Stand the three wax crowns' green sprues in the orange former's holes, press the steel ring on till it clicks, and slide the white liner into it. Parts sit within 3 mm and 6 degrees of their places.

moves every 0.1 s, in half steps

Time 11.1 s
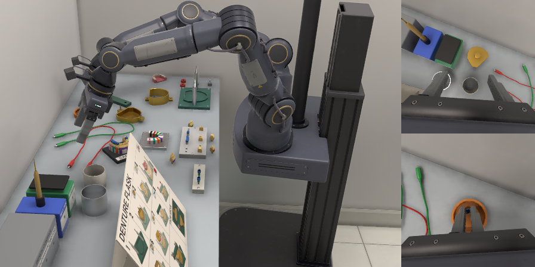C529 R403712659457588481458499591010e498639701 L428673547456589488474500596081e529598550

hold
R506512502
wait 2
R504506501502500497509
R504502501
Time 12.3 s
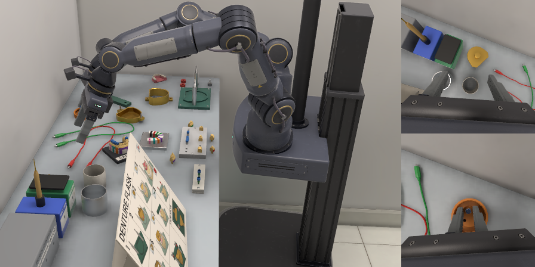C529 R404713659458589481458499591019e498639700 L428673547456589488474500596081e529598550

R503478502500500500505
R506458499500498500500
R522450482499494502500
R544456464499490502500
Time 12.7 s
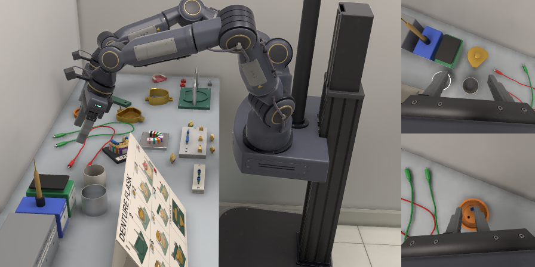C529 R407705656458589480455499589024e499635701 L428673547456589488474500596081e529598550

R564468446500484500500
R575482435498482499500
R583492428498480499500
R587496426500478500500e520460488
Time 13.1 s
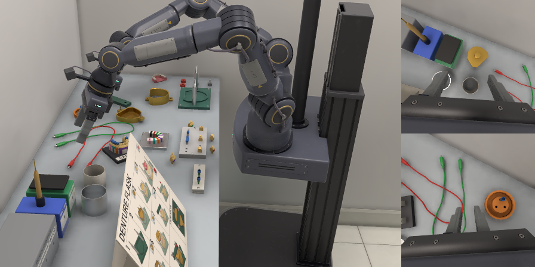C529 R423701641462589474443500582024e504625702 L428673547456589488474500596081e529598550

R587498423500478500500
R585500425498478499500
R588500424498478499500
R586498428500480500500
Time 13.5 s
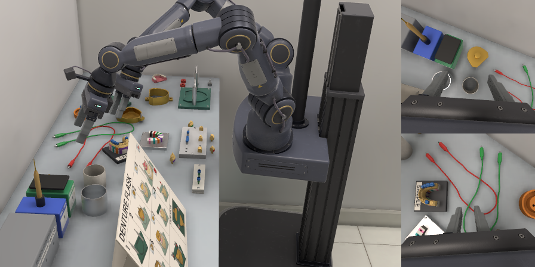C529 R441701625467589468430500572024e508618698 L428673547456589488474500596081e529598550

R588498424500478500500
R587498423500478500500
R588498424498478499500
R587498426498478499500e510484462
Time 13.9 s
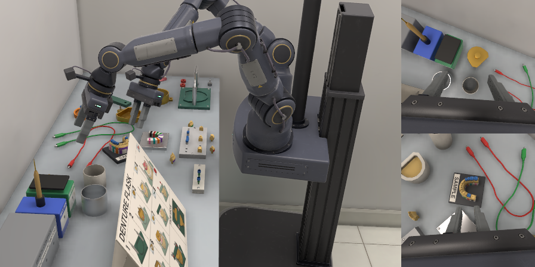C529 R457701610471589464421500561024e510614691 L428673547456589488474500596081e529598550

R588498424500478500500
R584498426500478500500
R588500424498478499500
R586500428497480500500
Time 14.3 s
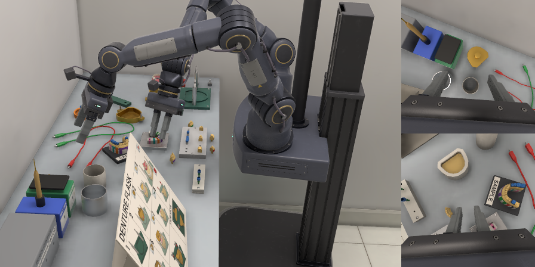C529 R478702591479589459411500546024e513611682 L428673547456589488474500596081e529598550

R587498426499478502500
R588498424500478500500
R587500426500478500500
R580502431500480500500
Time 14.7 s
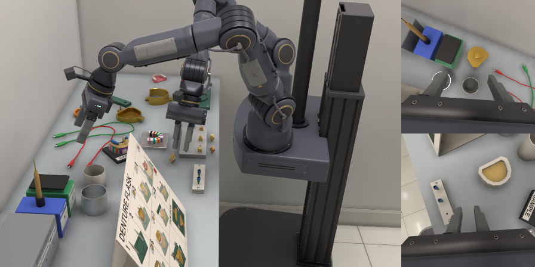C529 R495702577485588456405500532024e515611670 L428673547456589488474500596081e529598550

R575508437498482499500e514508444
R566514445497484500500e513510449
R546526465499488502500e505516458
R527536478
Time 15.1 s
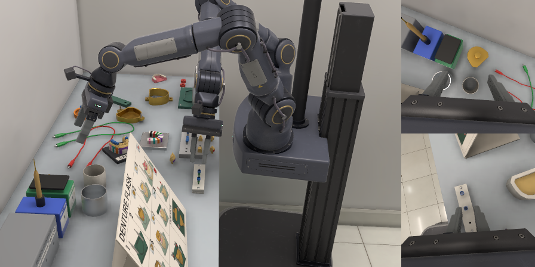C529 R509706565490588454402500520024e517613659 L428673547456589488474500596081e529598550

R512540492500498500500
R505538497
R502522501
hold
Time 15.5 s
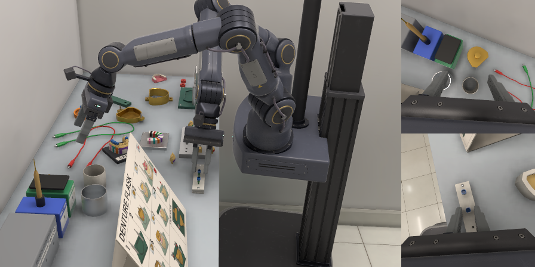C529 R510713563490588454402500520024e517616655 L428673547456589488474500596081e529598550

hold
R502498501
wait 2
R502500501500500500483
hold
R500498503
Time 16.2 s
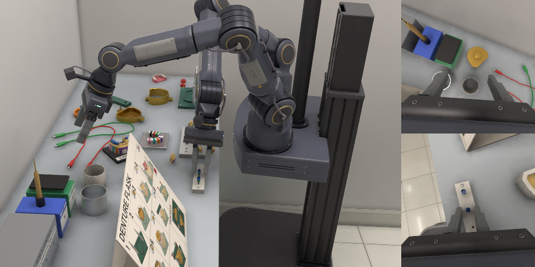C529 R510713563491588454402500520024e517617655 L428673547456589488474500596081e529598550

hold
hold
hold
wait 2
R502478501
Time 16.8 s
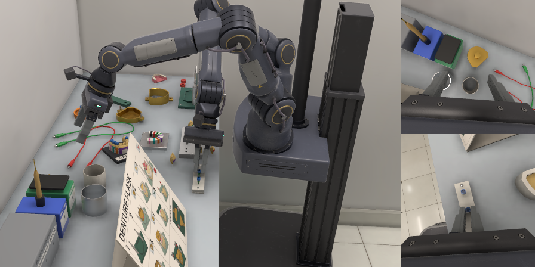C529 R509713564491588454402500520010e517617655 L428673547456589488474500596081e529598550

R499458504
R486444517500504500500
R469442532500508500500
R450456550500512500500
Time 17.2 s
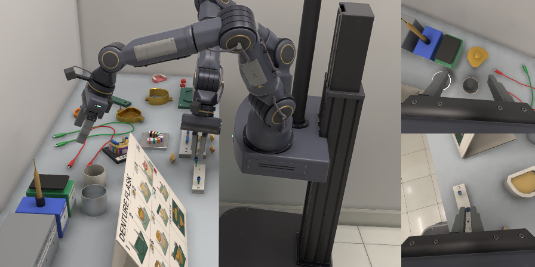C529 R506703567489588454403500523010e517612662 L428673547456589488474500596081e529598550

R436474564500518500500
R429488574500520500500
R425494575500520500500e496490553
R422498579500520500500
